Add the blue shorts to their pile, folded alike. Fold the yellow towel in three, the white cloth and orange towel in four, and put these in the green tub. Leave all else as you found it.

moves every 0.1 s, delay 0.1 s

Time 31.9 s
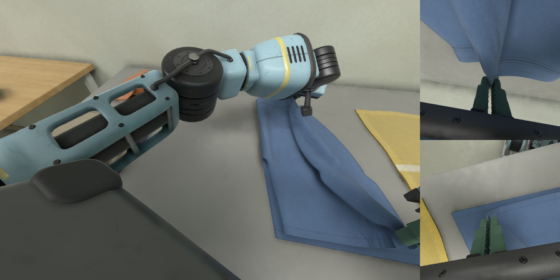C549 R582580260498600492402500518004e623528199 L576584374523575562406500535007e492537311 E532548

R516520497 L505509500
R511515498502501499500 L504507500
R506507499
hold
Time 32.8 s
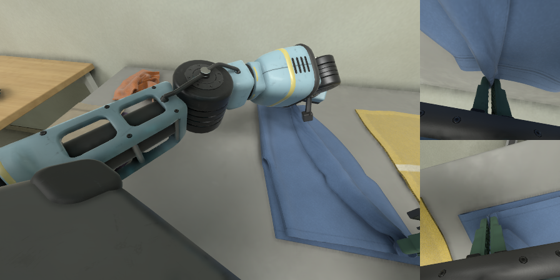C549 R588587259499600495402500519004e624532194 L578587374524574562407500537006e494540309 E532548

R508511498501500500500 L505506500500506500500
R508510498501500500531 L505505500500505500529
R505506498 L503504501500503500500
hold
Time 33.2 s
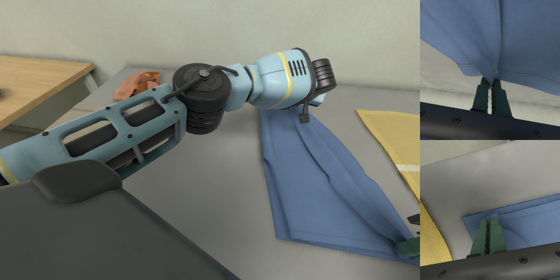C549 R591591258499600496402500519025e625534191 L580590374529574561410500543029e494541309 E532548

hold
R500500500
hold
R500500500501500500535 L500500500500500500535
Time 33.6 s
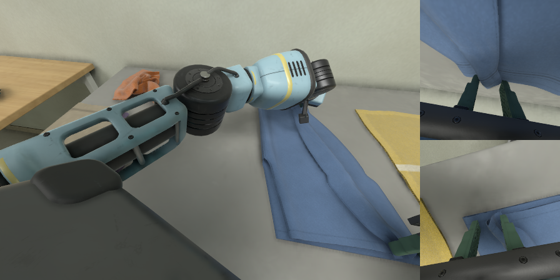C549 R591591258499600496402500519041e625534191 L580590374529574560410500543036e494541309 E532548

hold
R500500500500500500500
hold
hold
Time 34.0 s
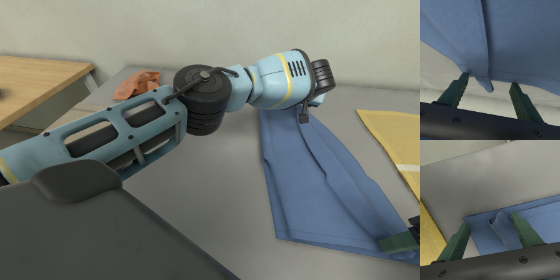C549 R591591258499600497402500519070e625534191 L580590374529574560410500543070e494541309 E532548

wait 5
R506501499 L499491498
R513502498501500500500 L497482496499500500500e493484506
R519502497502500499500 L494474494498501501500
R521502497503500499500 L490472493497500501500
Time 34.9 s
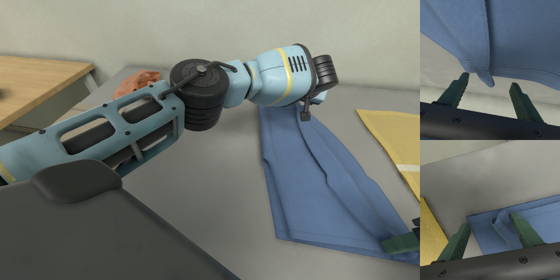C549 R594592258499600498402500519070e625535188 L579585373529575560410500543070e491536312 E532548

R517502498 L486474491496499501500
R512501500 L483478491496499502500
R510501502 L479482490496498502500
R510501502 L474484490496498502500
